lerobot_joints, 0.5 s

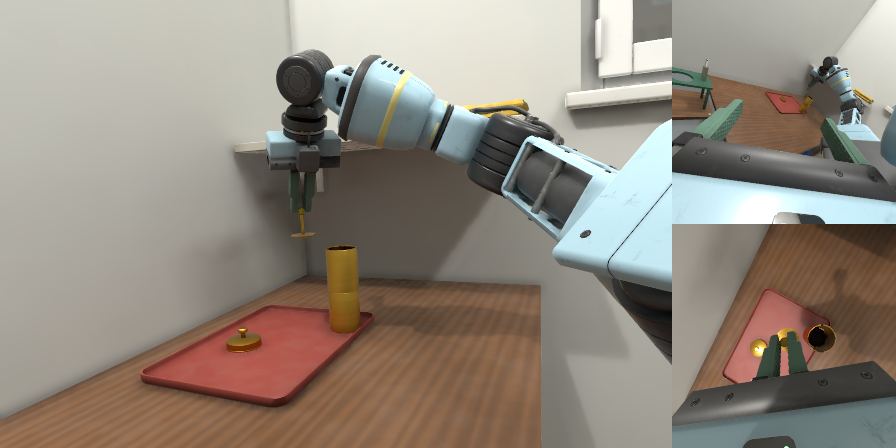R joints 84 114 -28 78 79 -101 -123, 259 -792 227, 2 -43 -90, -100 -3 -1, 11. L joints 93 10 -23 140 -111 75 39, 362 -28 290, 19 -98 -7, -93 -20 30, 110. Torso joints 263. Base. Camera 389 -50 270, -25 -96 -11, -97 25 -6
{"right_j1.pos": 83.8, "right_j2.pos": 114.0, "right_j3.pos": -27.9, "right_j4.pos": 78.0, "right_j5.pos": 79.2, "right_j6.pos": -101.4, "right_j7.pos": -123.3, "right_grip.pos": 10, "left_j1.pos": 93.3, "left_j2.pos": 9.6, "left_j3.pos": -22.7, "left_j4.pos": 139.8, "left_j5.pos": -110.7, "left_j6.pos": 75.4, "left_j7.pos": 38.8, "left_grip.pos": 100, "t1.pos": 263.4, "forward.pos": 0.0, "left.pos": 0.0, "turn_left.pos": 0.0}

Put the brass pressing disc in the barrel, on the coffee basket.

{"right_j1.pos": 96.4, "right_j2.pos": 122.1, "right_j3.pos": -41.4, "right_j4.pos": 86.5, "right_j5.pos": 82.6, "right_j6.pos": -99.4, "right_j7.pos": -123.9, "right_grip.pos": 0, "left_j1.pos": 93.3, "left_j2.pos": 9.6, "left_j3.pos": -22.8, "left_j4.pos": 139.8, "left_j5.pos": -110.7, "left_j6.pos": 75.4, "left_j7.pos": 38.7, "left_grip.pos": 100, "t1.pos": 263.4, "forward.pos": -0.1, "left.pos": 0.0, "turn_left.pos": 0.0}
